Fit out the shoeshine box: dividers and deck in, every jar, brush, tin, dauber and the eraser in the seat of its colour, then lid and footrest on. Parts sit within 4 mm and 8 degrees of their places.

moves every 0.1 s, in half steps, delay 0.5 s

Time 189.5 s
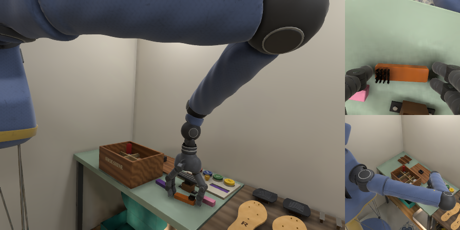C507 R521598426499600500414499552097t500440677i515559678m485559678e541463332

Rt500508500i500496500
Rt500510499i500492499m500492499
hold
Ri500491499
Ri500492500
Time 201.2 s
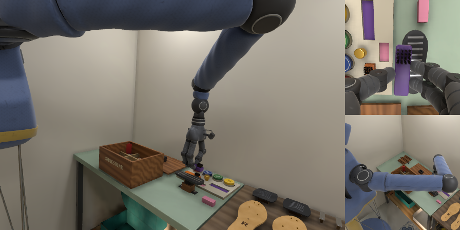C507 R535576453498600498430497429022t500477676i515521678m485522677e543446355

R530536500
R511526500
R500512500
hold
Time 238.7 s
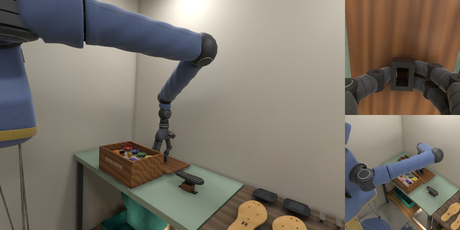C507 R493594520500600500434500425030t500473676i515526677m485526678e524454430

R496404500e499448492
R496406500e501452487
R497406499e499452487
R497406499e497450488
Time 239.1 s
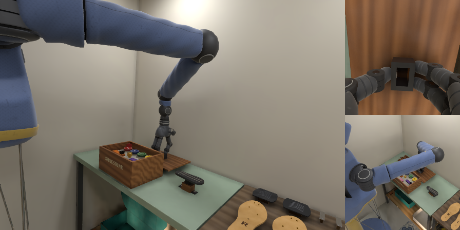C507 R494584520500600500434500425030t500473676i515526677m485526678e525448429

R493406499e497454488
R489408494e497458488
R482416488e497456486
R470438475e501470482
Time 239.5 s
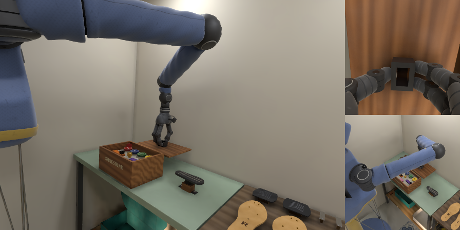C507 R493566520500600500434500425030t500473676i515526677m485526678e526437425

R459460463e505484481
R447488450e508498482
R439508445e509508485
R435520442e509516490
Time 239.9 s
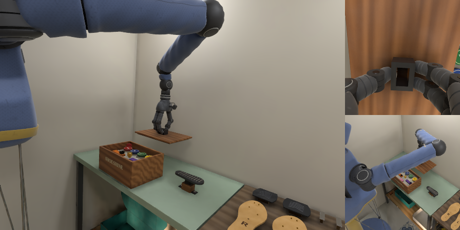C507 R492550519500600500434500425030t500473676i515526677m485526678e525429422

R436524444e511520489
R438526443e508520492
R438528443e507520495
R438528443e507524497
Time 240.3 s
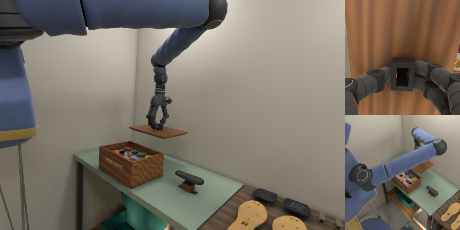C507 R483544510500600500434500425030t500473676i515526677m485526678e526424418

R438528443e506526500
R442526448e503522503
R446524453e502522506
R460516465e502518504
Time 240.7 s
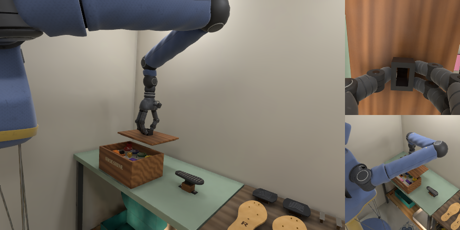C507 R470551498500600500434500425030t500473676i515526677m485526678e528427416

R473508476e504514498
R487500488e501504497
hold
hold
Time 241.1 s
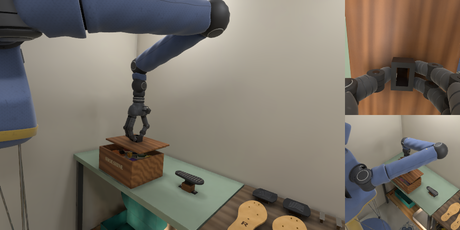C507 R458558487500600500434500425030t500473676i515526677m485526678e529431417

hold
R497498499
R497504499
R497506499
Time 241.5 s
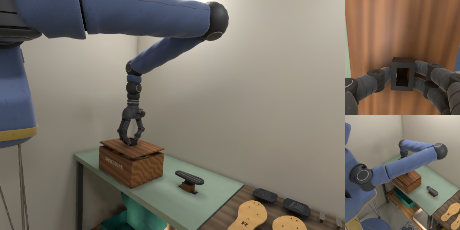C507 R454560483500600500434500425030t500473676i515526677m485526678e528433418

R498504501
R498500501501500502500
R496498500
R497500499500500500500
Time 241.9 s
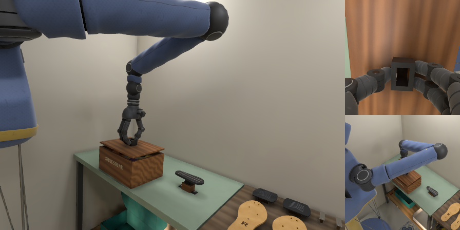C507 R454561482500600500434500425030t500473676i515526677m485526678e529434418

R497504499
R497506499
R497504499
hold
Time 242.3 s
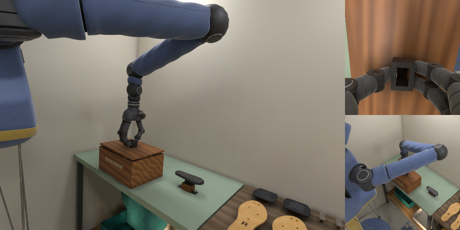C507 R454563483499600500433499425030t500473676i515526678m485526678e529435418

R497494499
hold
hold
hold
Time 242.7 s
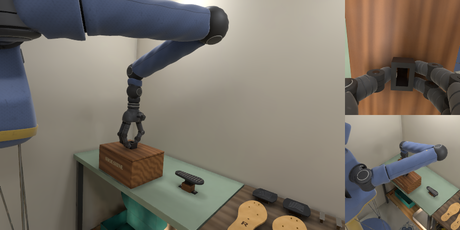C507 R454565483499600500434499425030t500473676i515526677m485526678e529437418

hold
hold
hold
R496498500
R496500500
R497494499
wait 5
R497498499t500519493i500486496m500485495
Rt500507498i500495499m500494499
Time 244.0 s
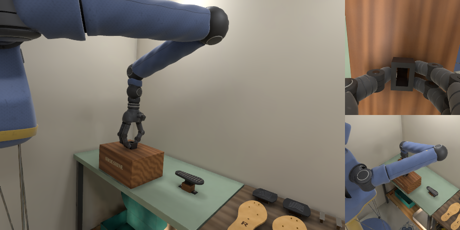C507 R454565483499600500434499425030t500473676i515526678m485526678e529437418

Rt500499500i500501500m500501500
Rt500498500i500502500m500502500
Rt500497500i500503500m500503500
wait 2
Rm500502500
R496496500t500497500i500503500m500504500
R496486500t500489500i500511500m500511500
R497474499
R501460497
R507450495
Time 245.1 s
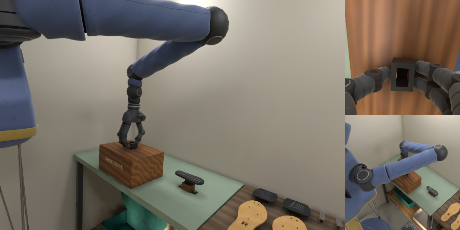C507 R454565483499600500434499425038t500469676i515529678m485530678e529437418

R527458487
R552474474e523484434
R580492458e532496409
R596506450e536510394
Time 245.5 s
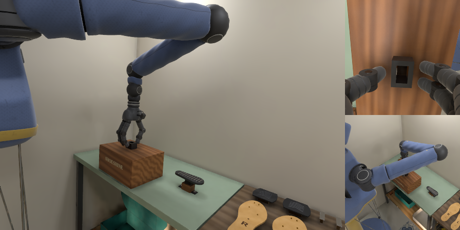C507 R454562482499600500434499425057t500460676i515539678m485539678e529436417

R603518447e536522388
R604526448499498498500e530526395
R602530449e525530399
R601532450e519524404
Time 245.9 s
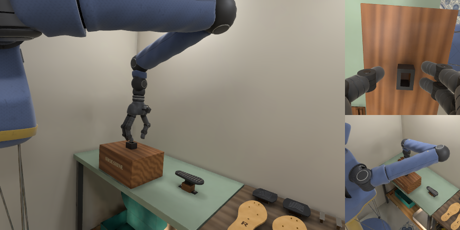C507 R462555479499600500434499425060t500458676i515540678m485540678e532431409

R601536450
R599536451
R601536450
R598538449501500497500e504526425
